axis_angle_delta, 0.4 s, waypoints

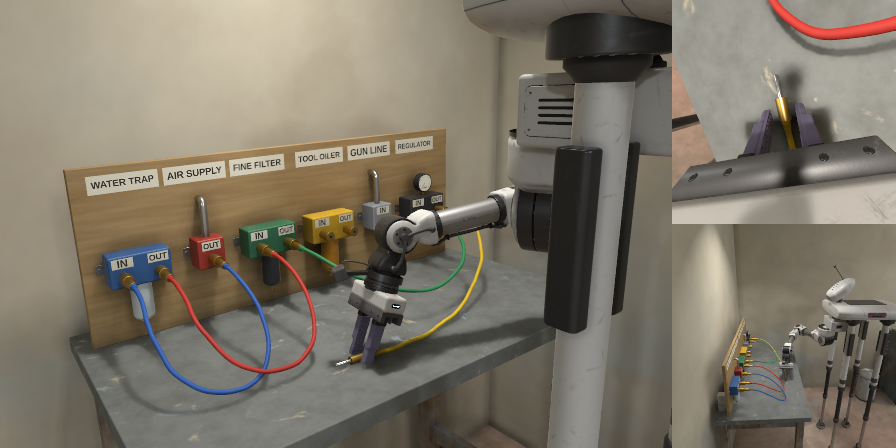R 564 82 18, 4 36 -93, 99 -13 -1, 31. Base. Camera -156 637 488, 79 -56 -24, -59 -81 -4

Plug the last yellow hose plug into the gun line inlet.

position: 0.0 0.0 -0.2; rotation: 0.60 -0.34 -0.73 0.2; gripper: 0.0
base: 0.0 0.0 0.0
